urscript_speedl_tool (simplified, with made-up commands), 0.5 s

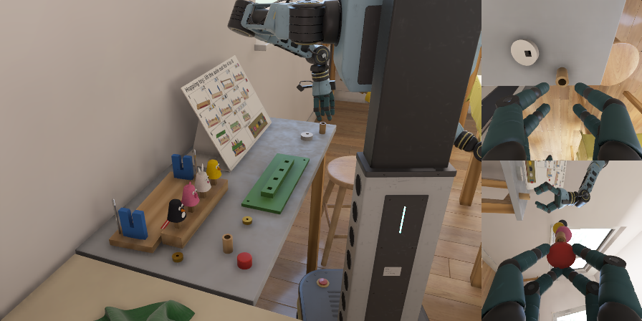R 585 520 1240, -66 -23 72, 11 -97 -21, 28, tips 19 -23 130, 19 21 130, -19 5 130, -19 -4 131. L 298 555 1381, 19 98 -8, 39 0 92, 36, tips 19 26 131, 19 -26 131, -19 -26 131, -19 26 131. Base. Camera 631, -1 47 88, 100 3 0

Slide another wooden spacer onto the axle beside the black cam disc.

right: speedl(in_tool([0.000, 0.000, 0.000, 0.00, 0.00, 0.00]), a=5)
right: rq_move(226)
right: set_thumb([0.000, 0.000, 0.000])
right: set_index([0.000, 0.000, 0.000])
right: set_middle([0.000, 0.000, 0.000])
right: set_ring([0.000, 0.000, 0.000])
left: speedl(in_tool([0.000, 0.001, 0.040, 0.00, 0.00, 0.00]), a=5)
left: rq_move(174)
left: set_thumb([0.000, 0.000, 0.000])
left: set_index([0.000, 0.000, 0.000])
left: set_middle([0.000, 0.000, 0.000])
left: set_ring([0.000, 0.000, 0.000])
set_base([0.000, 0.000, 0.000])
